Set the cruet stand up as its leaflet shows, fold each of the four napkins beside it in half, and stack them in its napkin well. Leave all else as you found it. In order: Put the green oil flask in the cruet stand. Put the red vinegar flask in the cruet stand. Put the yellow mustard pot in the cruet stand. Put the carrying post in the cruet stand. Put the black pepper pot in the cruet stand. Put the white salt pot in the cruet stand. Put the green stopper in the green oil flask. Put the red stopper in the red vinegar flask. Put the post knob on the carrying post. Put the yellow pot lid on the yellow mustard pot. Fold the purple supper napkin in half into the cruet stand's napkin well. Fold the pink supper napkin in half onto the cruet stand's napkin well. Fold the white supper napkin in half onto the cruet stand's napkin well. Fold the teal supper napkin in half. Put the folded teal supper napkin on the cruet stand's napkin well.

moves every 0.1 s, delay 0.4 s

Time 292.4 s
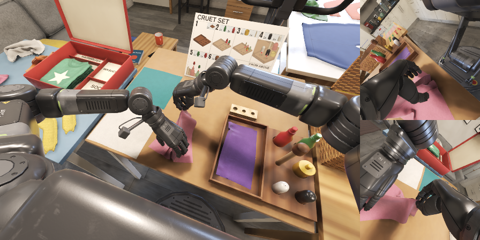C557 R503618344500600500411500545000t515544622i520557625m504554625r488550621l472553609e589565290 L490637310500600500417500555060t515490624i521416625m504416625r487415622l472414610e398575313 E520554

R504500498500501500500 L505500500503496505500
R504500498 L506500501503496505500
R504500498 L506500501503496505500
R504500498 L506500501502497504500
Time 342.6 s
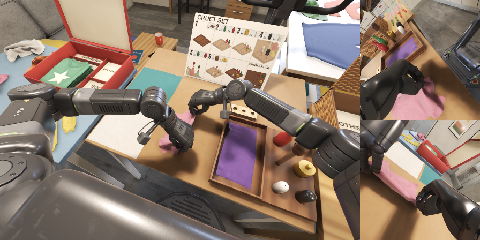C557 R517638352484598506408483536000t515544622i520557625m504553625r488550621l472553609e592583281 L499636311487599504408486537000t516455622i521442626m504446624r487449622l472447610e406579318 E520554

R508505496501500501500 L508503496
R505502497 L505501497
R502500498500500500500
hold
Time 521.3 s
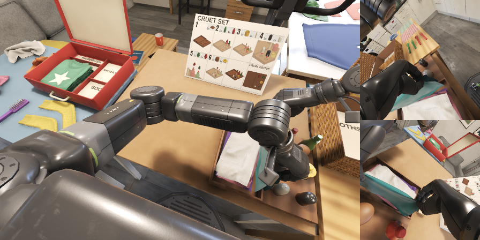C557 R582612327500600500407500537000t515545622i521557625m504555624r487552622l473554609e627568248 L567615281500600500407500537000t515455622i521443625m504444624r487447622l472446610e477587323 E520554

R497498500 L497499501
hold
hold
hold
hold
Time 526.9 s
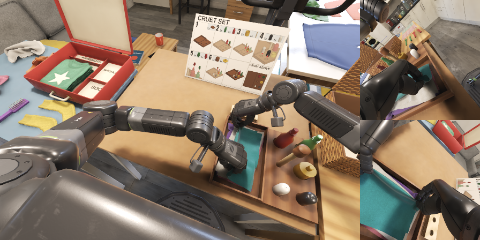C557 R560637336513599495408514537000t515545622i521557625m504555624r487552622l473554609e614577265 L542637291513599495408514536000t515455622i521443625m504444624r487447622l472446610e438598320 E520554

R499500499
hold
hold
hold
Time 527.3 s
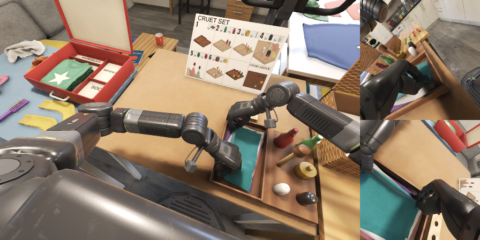C557 R558640336514599494408515537000t515545622i521557625m504555624r487552622l473554609e613579266 L539640292514599494408515536000t515455622i521443625m504444624r487447622l472446610e435599319 E520554

hold
hold
L500500499
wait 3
Rt501510496i499491497r500501500l500501500 Lt501490496i499510497l500499500
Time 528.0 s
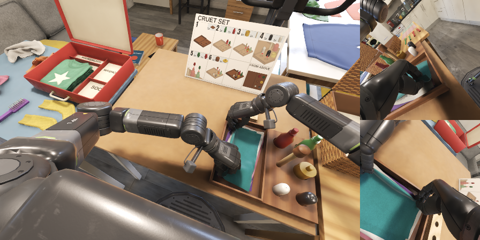C557 R558640336514599495408515537000t515545622i521557625m504555624r487552622l473554609e612579266 L539640292514599494408516536000t515455622i521443625m504444624r487447622l472446610e435598319 E520554

Rt501502499i499495498m501500500r500503500l500503500 Lt501498499i500506498m500500501r500497500l500497500
R501499499t500491502i500502500m500505501r500509500l501506500 L500499499t500509502i500498499m500496501r500492500l501494500
Rt500487502i500504500m500506501r500509500l500507500 Lt500513503i500496500m500494502r500491500l500493500
R502498499t500486502i500506500m500507501r500508500l500508500 L501498499t500514503i500494501m500494501r500493500l500493500
R502498498t500490501i500507500m500506500r500506500l500507500 Lt500510501i500494500m500494500r500494500l500493500
Rm500504500r500505500l500506500 Li500496500
Rt500496500i500504500m500504500r500504500l500505500 Lt500504500i500496500m500496500r500496500l500495500
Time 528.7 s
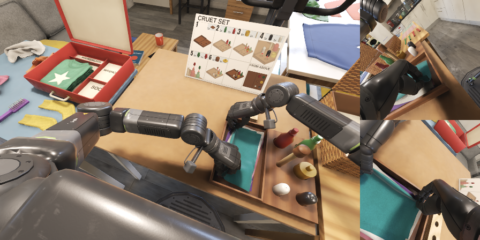C557 R558640336514599495408515537000t515543622i521557625m504556624r487555622l473557609e613579266 L539640292514599494408516536000t515456622i521443625m504444624r487445622l472443609e435599319 E520554

R500499499
hold
hold
hold
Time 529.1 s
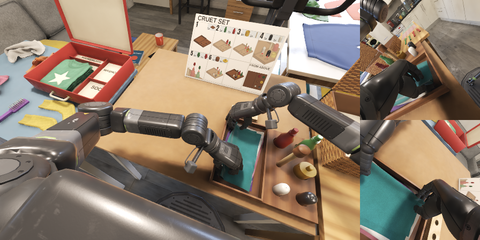C557 R559640336514599495408515537019t515530624i521564625m504564625r487564622l473566609e613579266 L540640292514599494408516536019t515470625i521437625m504436625r487436622l473434610e435599319 E520554

R500497499 L500498499
R500494499 L500495499
R499490500 L500490499
R499486500 L499486499
R499484500 L499484500
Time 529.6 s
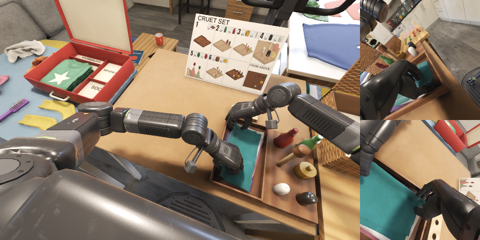C557 R559640336514599495408515537024t515527624i521566625m504566625r487566622l473569609e613579266 L540640292514599494408516536024t515473625i521434626m504434625r487434622l472431610e435599319 E520554

R500483499 L499483499
R499485499 L500485499
R499488499 L500488499
R499492499 L500492499
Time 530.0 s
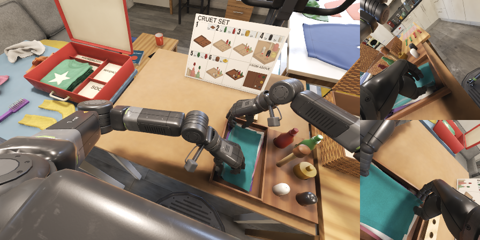C557 R559635336514599495408515537024t515527624i521566625m504566625r487566622l473569609e614578266 L540636292515599494408516536024t515473625i521434626m504434625r487434622l472431610e436598320 E520554

hold
hold
hold
R498496500 L495494501
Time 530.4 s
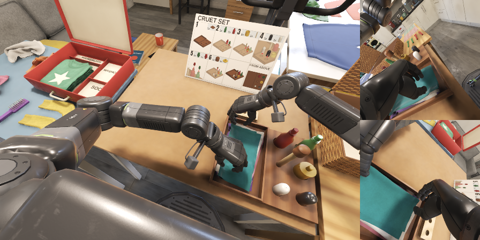C557 R559630336514599495408515537024t515527624i521566625m504566625r487566622l473569609e614575266 L540631292515599494408516536024t515473625i521434626m504434625r487434622l472431610e436595322 E520554

R495491501500500501500e500494503 L490488502501501501500
R492486502 L485481502501501503500
R490484502501500502500 L482477503501500503500
R489482502501500502500 L478475504501500503500
R488480503501500502500t500496500i500504500m500504500r500504500l500504500 L475477505501500504500t500501500i500499500m500498500r500498500l500499500
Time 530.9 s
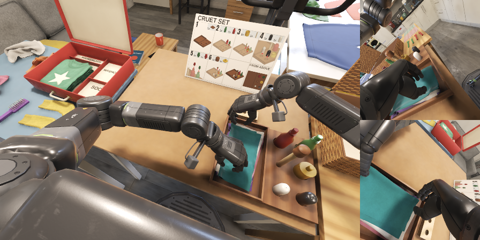C557 R559630336514599494408515537024t515527624i521566625m504566625r487566622l473569609e614575266 L539630292514599494408516536024t515473625i521434626m504434625r487434622l472431610e436595322 E520554

R487480503501500502500t500491500i500509500m500509500r500510500l500510500 L472480507501500503500t500507500i500493500m500493500r500493500l500493500
R486481503501500503500t500486500i500514500m500514500r500515500l500514500 L469484508501500502500t500512500i500488500m500488500r500488500l500487500
R485483504t500483500i500517500m500517500r500517500l500517500 L466489509t500517500i500483500m500484500r501487500l500483500
R483484504501500502500t500482500i500518500m500518500r500516500l500516498 L464491510500500502500t500518500i500482500m500482500r500485500l501486499
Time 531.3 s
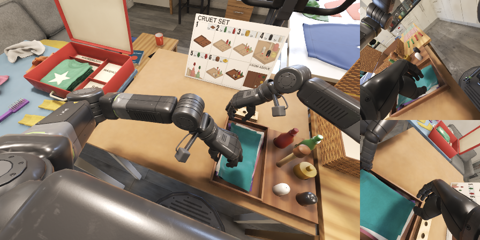C557 R555624337512599495408513537024t515527624i521566625m504566625r487566622l473569609e614572268 L532621294511599496408512537024t515473625i521434626m504434625r487434622l472431610e431589325 E520554

R482486505t500481500i500518500m500518500r500518500l500514496 L464493510t500519500i500482500m500482500r500482500l500487497
R481488505501500502500t500486500i500513500m500513500r500514500l500510496 L464493510501500502500t500517500i500484500m500484500r500482499l500489496
R481489505m500508500 L464493510r500487499
R480490505 L464493510t500505499
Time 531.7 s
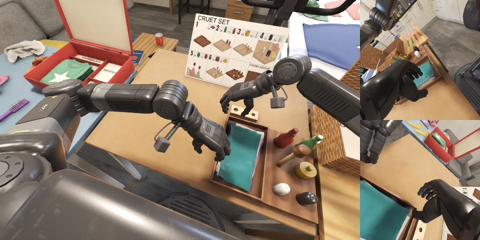C557 R549616339508600496407509537051t515514624i521580625m504580625r487581622l472583610e612570271 L519614297508600497408508537046t515483625i521422626m504422625r487423622l472419610e419582324 E520554

R479489506500500501500i500501500e488495512 L464493510500500502500r500498500
R479490506501500502500e489494511 L465493510l500499500
R480490506501500502500 L465492510
R481490505501500502500 L465493510501500502500l500499499
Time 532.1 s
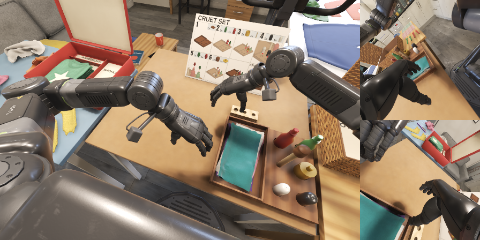C557 R542611341506600497407507537088t515495624i521598625m504598625r487599622l472597606e609569275 L504612302506600498407506537088t515505625i521401626m504402626r488402621l472404606e404575318 E520554

R480489505 L465493510l500499499
R480490505501500501500 L465493510
R480490505501500502500 L465493510500500502500
R480490505 L465493510
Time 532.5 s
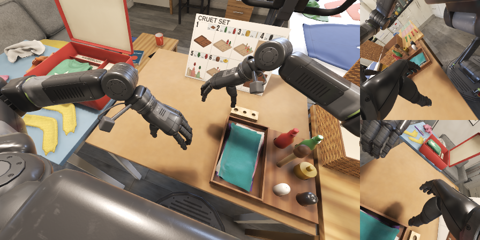C557 R533608344505600498407505537090t515494624i521600625m504599625r487600622l472599605e604567280 L489609306504600498407505537090t515506624i521400626m504401625r487400621l472402605e390566309 E520554

R482491505 L468493509
R484492504501500501500 L472494508501500501500
R488493504 L477495506501500502500
R491494503 L483496504
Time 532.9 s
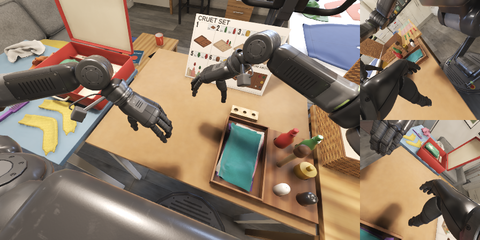C557 R524604347502600499407503537090t515494624i521600625m504599625r487600622l472599605e599566284 L474606311502600499407502537090t515506624i521400626m504401625r487400621l473404606e380557297 E520554

R495496501500500501500 L491497502
hold
hold
hold
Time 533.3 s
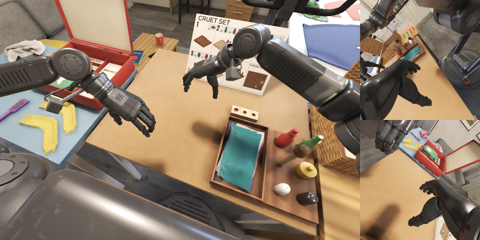C557 R518601349501600499407501537090t515494624i521600625m504599625r487600622l472599605e594564288 L462604315501600500407501537090t515506624i521400626m504401625r487400621l473404606e375550288 E520554

hold
hold
R502500499 L502499499
hold
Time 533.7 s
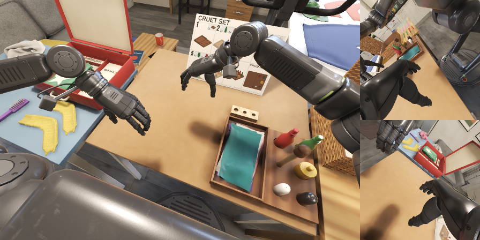C557 R516600349500600499407500537090t515494624i521600625m504599625r487600622l472599605e593564288 L459604316500600500407500537090t515506624i521400626m504401625r487400621l473404606e374548286 E520554

hold
hold
hold
hold
hold
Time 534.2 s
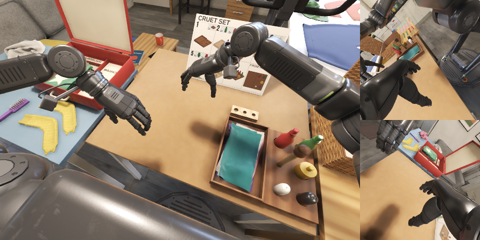C557 R516600349500600499407500537090t515494624i521600625m504599625r487600622l472599605e593564288 L460604316500600500407500537090t515506624i521400626m504401625r487400621l473404606e374549287 E520554

hold
hold
hold
hold
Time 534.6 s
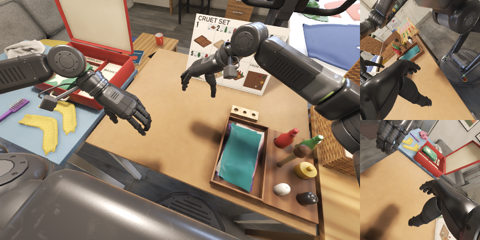C557 R516600349500600499407500537090t515494624i521600625m504599625r487600622l472599605e593564288 L460604316500600500407500537090t515506624i521400626m504401625r487400621l473404606e374549287 E520554

hold
hold
hold
hold
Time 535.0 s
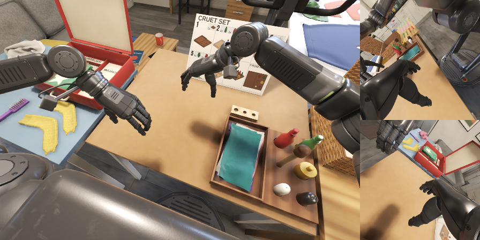C557 R516600349500600499407500537090t515494624i521600625m504599625r487600622l472599605e593564288 L460604316500600500407500537090t515506624i521400626m504401625r487400621l473404606e374549287 E520554

done
